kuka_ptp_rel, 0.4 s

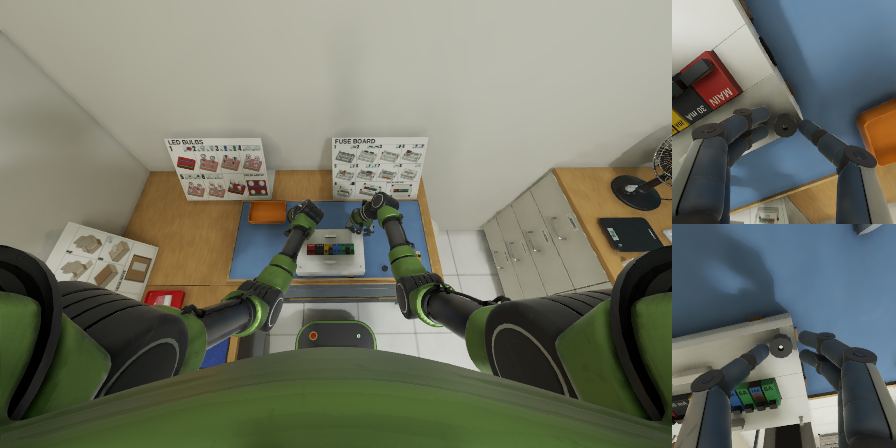R joints -7 14 64 40 -73 93, 536 -101 94, -2 -1 -100, -11 -99 2, 32, tips 0 -25 145, 12 24 146, -12 24 146. L joints -18 11 68 -40 -71 -96, 534 145 94, -2 -1 -100, 57 82 -1, 32, tips 0 25 145, 12 -23 146, -12 -24 147. Torso joints 841. Base. Head 0 63. Camera 98 -1 1027, 45 0 -89, 0 -100 0

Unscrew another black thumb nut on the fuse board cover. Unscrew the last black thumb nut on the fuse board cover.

R: PTP_REL {A1 -4.49, A2 -4.73, A3 5.77, A4 -20.36, A5 20.25, A6 45.16}
R: GRIP(25.3)
R: SET_thumb({thumb_x 0.0, thumb_y 0.4, thumb_z 0.9})
R: SET_index({index_x 0.0, index_y -6.2, index_z -0.2})
R: SET_middle({middle_x 0.0, middle_y -5.4, middle_z -0.8})
L: PTP_REL {A1 4.90, A2 -4.06, A3 4.86, A4 22.98, A5 18.97, A6 -47.17}
L: GRIP(22.9)
L: SET_thumb({thumb_x 0.0, thumb_y -0.9, thumb_z 0.1})
L: SET_index({index_x 0.0, index_y 6.7, index_z 0.1})
L: SET_middle({middle_x 0.0, middle_y 6.0, middle_z -0.2})
